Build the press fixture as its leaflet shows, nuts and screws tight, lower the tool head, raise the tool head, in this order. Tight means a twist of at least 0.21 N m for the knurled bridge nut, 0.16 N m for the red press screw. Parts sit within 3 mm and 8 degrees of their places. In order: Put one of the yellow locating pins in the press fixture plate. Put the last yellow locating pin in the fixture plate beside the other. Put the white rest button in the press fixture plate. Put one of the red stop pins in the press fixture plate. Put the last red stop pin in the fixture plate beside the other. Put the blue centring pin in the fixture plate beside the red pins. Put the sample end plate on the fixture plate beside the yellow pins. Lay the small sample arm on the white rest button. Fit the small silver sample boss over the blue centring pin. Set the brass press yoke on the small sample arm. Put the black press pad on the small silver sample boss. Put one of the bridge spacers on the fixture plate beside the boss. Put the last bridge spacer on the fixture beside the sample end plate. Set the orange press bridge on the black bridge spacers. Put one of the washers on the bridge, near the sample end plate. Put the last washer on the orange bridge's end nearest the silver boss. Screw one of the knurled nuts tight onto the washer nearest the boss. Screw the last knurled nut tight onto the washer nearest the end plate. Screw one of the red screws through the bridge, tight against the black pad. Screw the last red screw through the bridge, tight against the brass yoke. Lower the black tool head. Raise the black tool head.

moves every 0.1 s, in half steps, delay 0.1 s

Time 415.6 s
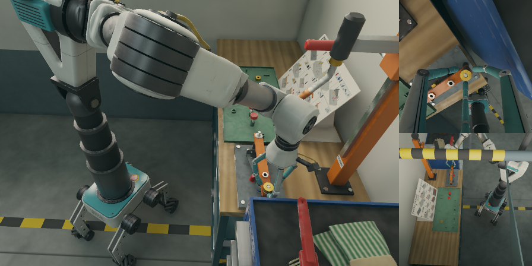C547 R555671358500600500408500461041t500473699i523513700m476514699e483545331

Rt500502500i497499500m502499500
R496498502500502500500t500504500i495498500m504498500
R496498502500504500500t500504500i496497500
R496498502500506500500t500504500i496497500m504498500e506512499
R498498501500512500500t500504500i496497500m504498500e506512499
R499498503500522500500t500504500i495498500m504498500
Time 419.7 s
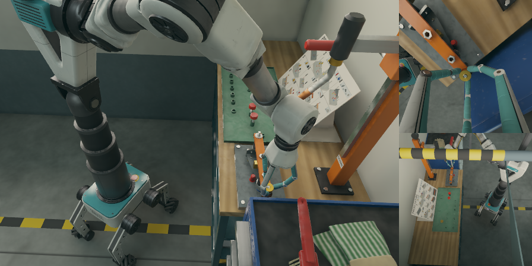C547 R555672359500600500529500404027t500481698i518501699m486517699e492530344

R498486501t500498500i501501500m498500500
R496470502t500498500i501502500m498500500
R486454513t500492500i507509500m492500500e478488491
R468446535t500492501i506510500m492499500
R451454561t500495501m493498500
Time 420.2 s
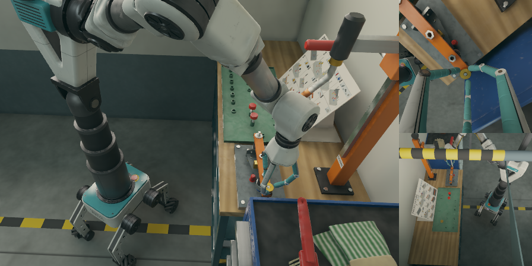C547 R554667360500600500529500404038t500474698i523507699m480518699e488527343

R436472588500498500500i501504500m497497500
R439486609
R455496625i500502500e526494523
R476498635502500499500e542512522
R489500640e554528521
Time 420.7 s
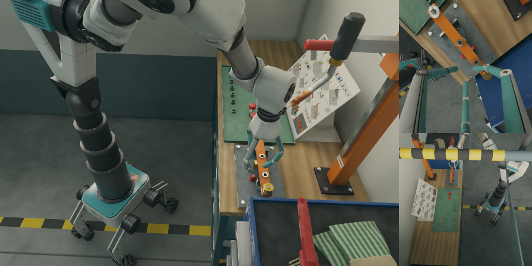C547 R543662379501600500530500405045t500472699i525514699m475515699e489521348

R496500641t500499500e561536522
R501500641501500497500e566546522
R503502642
R507504641
R511506641504498498500
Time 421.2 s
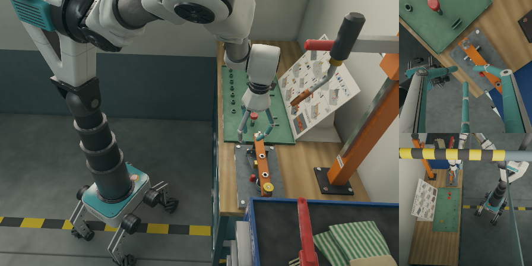C547 R544663408502600500530499404045t500471699i525515699m475515699e503530353

R516510641
R521514638
R528518637501500497500
R530520634
R532522633
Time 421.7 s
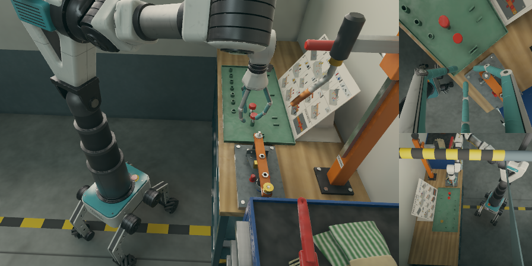C547 R549666437502600501531500405045t500471699i525515699m475515699e519552362

R534522632503500496500
R534522632
R534522632
R532522633e528654606
R533520635501500497500
